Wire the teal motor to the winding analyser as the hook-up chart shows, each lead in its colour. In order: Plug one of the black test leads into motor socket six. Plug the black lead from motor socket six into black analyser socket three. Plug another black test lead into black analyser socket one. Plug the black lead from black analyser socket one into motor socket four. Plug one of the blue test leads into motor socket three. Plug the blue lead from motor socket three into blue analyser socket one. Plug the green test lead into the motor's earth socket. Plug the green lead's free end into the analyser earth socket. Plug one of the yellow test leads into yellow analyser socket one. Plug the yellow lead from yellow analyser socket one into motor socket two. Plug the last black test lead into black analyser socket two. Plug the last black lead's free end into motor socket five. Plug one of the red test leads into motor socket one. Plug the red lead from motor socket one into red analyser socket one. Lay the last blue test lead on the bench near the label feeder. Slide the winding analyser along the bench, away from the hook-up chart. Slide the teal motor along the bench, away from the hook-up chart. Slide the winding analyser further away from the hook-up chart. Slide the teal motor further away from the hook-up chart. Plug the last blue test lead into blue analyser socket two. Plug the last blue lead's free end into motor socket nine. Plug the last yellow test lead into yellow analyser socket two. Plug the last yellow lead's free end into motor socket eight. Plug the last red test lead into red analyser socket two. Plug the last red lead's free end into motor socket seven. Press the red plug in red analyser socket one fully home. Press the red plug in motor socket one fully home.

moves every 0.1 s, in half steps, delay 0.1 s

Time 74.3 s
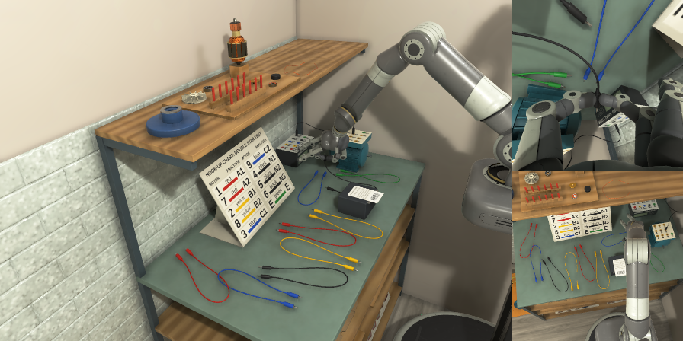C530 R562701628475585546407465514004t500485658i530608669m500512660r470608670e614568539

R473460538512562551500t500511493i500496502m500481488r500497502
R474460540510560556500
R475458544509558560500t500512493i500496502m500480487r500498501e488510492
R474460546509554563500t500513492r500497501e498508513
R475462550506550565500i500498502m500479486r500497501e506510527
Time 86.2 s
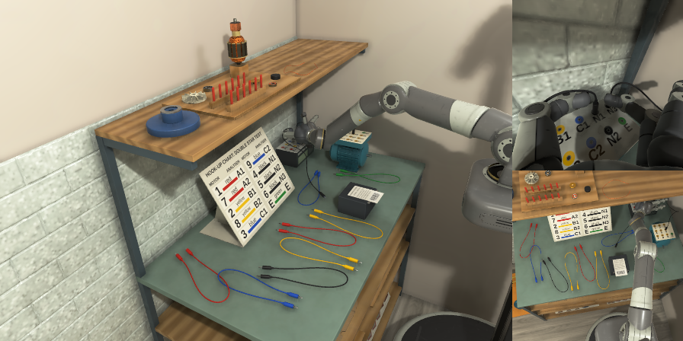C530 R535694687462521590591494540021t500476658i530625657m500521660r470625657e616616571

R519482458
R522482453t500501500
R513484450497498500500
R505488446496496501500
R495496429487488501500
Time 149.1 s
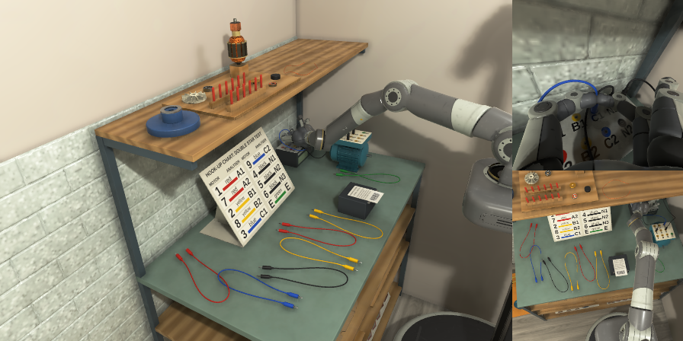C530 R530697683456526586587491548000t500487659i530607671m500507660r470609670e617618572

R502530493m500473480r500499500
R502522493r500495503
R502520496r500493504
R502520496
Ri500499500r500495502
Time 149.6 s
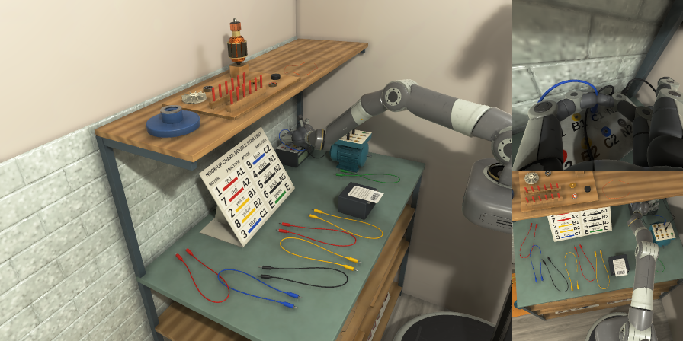C530 R530697683456526586587491548000t500487659i530609670m500507661r470603673e617617572

Rr500496502
Ri500499500r500496502
R502514496t500515489i500502499m500476482r500499500
R500504497t500507494i500508494m500489491r500511493
R501500499t500497499i500514490m500504498r500521487
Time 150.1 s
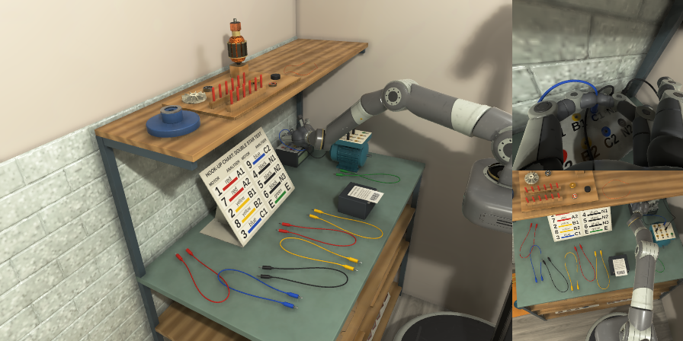C530 R530697683456527586587491548000t500487659i530610669m500507660r470600674e617616572

R501498499t500493500i500515488m500510499r500520487
R501496499t500492500m500511500r500515489
R500492500t500493500r500507494
R500492500t500494500i500504496m500503501r500505496
R500496500r500505496
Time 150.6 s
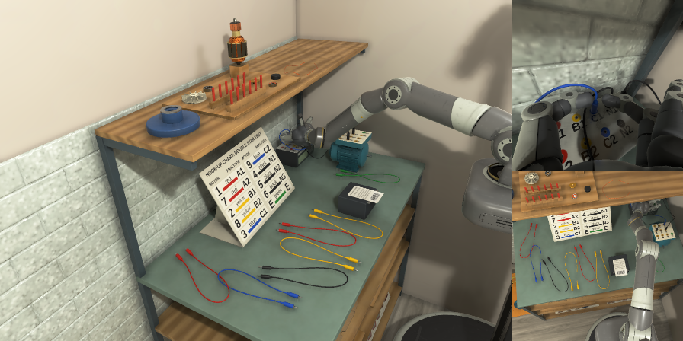C530 R530696682456527586587491548016t500479658i530622660m500518660r470622659e617615572

Rt500499500
Rt500502500
hold
Rr500502498
hold
R499500499
hold
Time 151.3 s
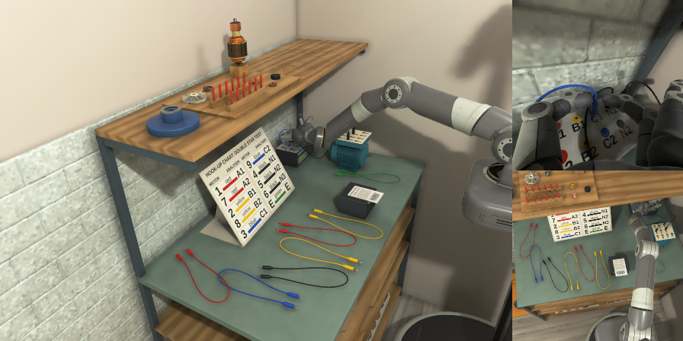C530 R530696683456527586587491548015t500480658i530622659m500518660r470623659e617615572

Rr500503497
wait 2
R500496500t500497500m500503500
R500494497
hold
R499498499t500499500
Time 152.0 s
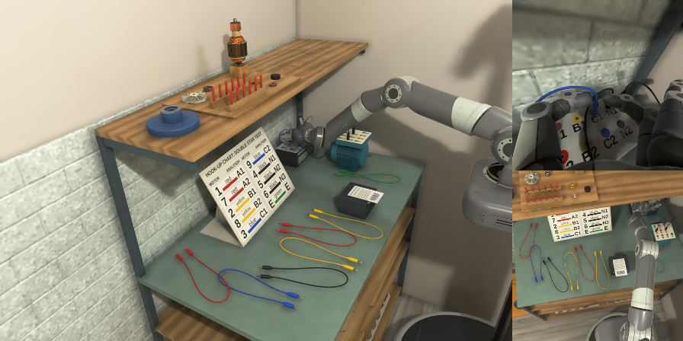C530 R530695682456527586587491548019t500478658i530622659m500520660r470622659e617614571

hold
hold
R503496494
R508494485
R512488475
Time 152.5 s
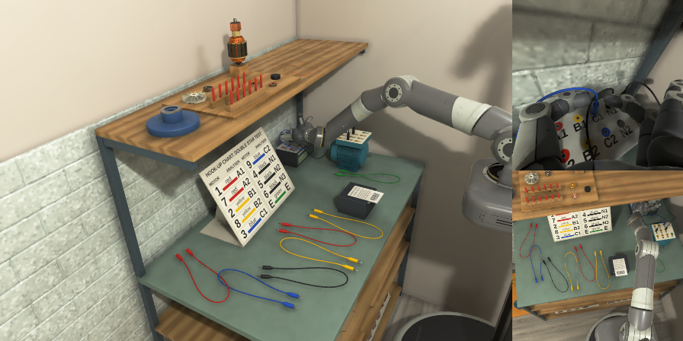C530 R530694681456527586587491548020t500477658i530622659m500521660r470622659e617612571

R517484468
R520480463
R522476456
R524470459
R530464464499500499500
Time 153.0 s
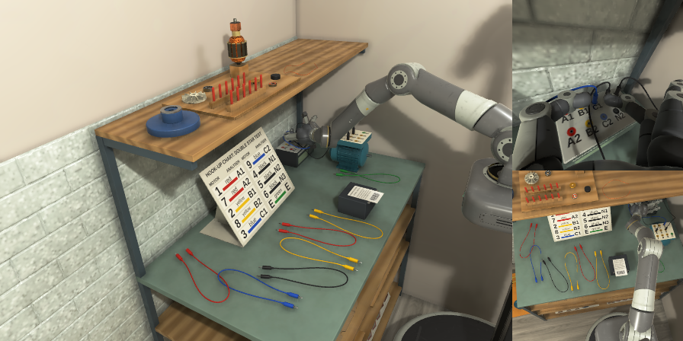C530 R535689671456527586587491548020t500477658i530622659m500521660r470622659e621598569

R545450464492498494500
R562436464485494489500
R574430465481490488500
R581434467478488488500
R582442468475488488500
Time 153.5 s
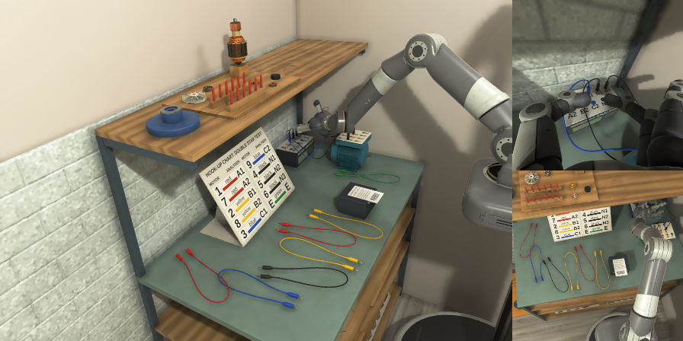C530 R551674660454540579584490554020t500477658i530622659m500521660r470622659e636570562

R585450468471486489500
R589462467469486487500
R595474467468488486500
R596490466467492484500
R598504464467496484500
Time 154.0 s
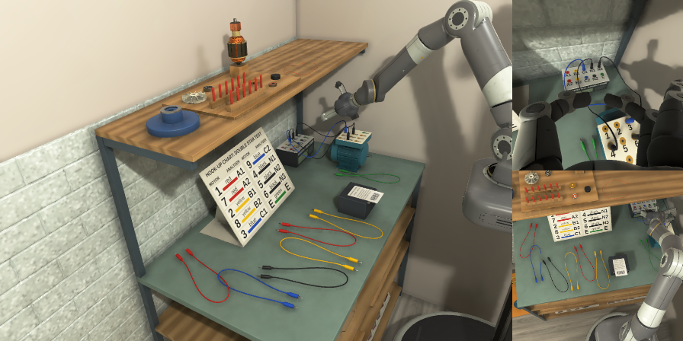C530 R575664651452564561577496564020t500477658i530622659m500521660r470622659e658552553

R596516463467504484500
R595526464468510483500
R588534463470516485500
R587540461470522485500
R587548461471528486500
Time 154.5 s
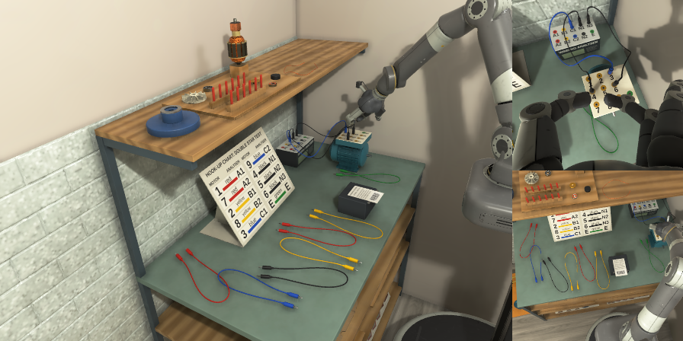C530 R599670641465582544581503559020t500477658i530622659m500521660r470622659e661547547

R582550462471534486500
R580554459471538486500
R577556457471542486500
R574558456471544486500
R571562453471544486500
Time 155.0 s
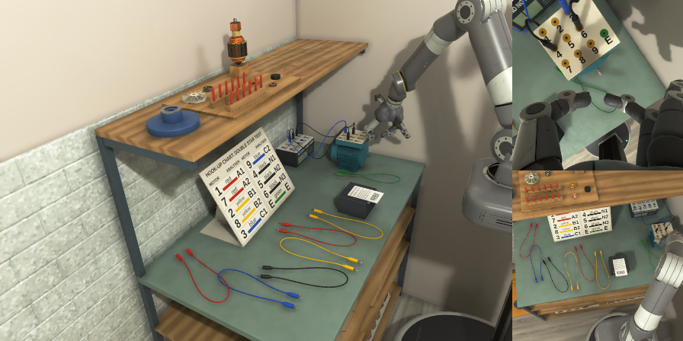C530 R624686628489596525597505524020t500477658i530622659m500521660r470622659e650549545

R564568452471540486500
R560572453471532486500e476538541
R550576460475520488500e484544547
R540578469482510492500
R523568481
